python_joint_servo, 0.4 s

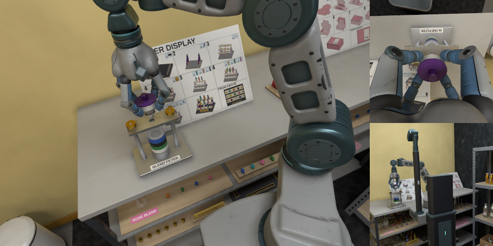R joints 32 -86 19 70 -26 90 26, 410 255 230, 0 0 -100, 59 81 1, 53, tips 0 -35 157, 37 0 157, 0 37 158, -35 0 158. Torso joints 573. Base. Camera -35 208 553, 72 -7 -69, -20 -97 -11
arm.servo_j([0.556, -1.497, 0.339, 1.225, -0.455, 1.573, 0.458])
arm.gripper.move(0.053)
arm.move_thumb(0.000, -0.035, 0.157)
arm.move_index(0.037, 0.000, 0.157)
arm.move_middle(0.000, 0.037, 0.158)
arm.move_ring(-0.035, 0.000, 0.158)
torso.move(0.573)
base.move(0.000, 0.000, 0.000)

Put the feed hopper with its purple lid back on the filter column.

arm.servo_j([0.601, -1.540, 0.375, 1.194, -0.474, 1.574, 0.456])
arm.gripper.move(0.038)
arm.move_thumb(0.000, -0.026, 0.155)
arm.move_index(0.023, 0.000, 0.153)
arm.move_middle(0.000, 0.024, 0.153)
arm.move_ring(-0.022, 0.000, 0.153)
